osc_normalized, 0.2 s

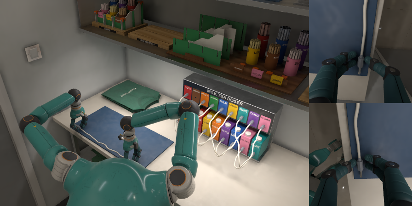R 357 37 25, -2 -6 -100, 90 -45 1, 19, tips 0 -18 145, 12 17 146, -12 18 147. L 564 422 25, 6 5 -100, -88 48 -2, 19, tips 0 18 145, 12 -18 146, -12 -18 146. Base. Camera -630 -281 1060, 82 17 -55, 20 -98 0

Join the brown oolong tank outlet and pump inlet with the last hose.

[0.003, 0.000, -0.005, 0.000, 0.000, 0.000, 0.69, 0.000, 0.000, 0.000, 0.000, 0.000, 0.000, 0.000, 0.000, 0.000, 0.000, 0.000, 0.000, 0.000, 0.000, 0.000, 0.69, 0.000, 0.000, 0.000, 0.000, 0.000, 0.000, 0.000, 0.000, 0.000, 0.000, 0.000, 0.000]
